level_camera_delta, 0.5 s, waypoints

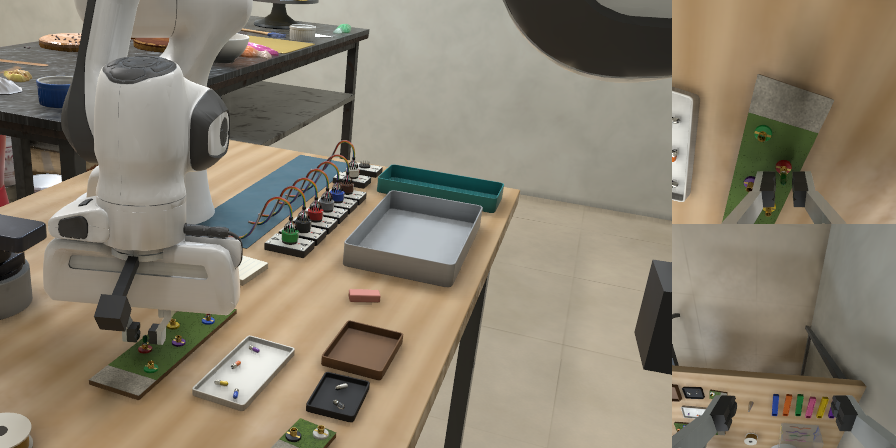R 191 203 258, 0 100 0, -25 0 -97, 80. L -179 414 690, 0 100 -5, -100 0 6, 14. Camera 444, 3 37 93, 100 -7 0

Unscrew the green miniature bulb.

R500500500 L500501500500499500491
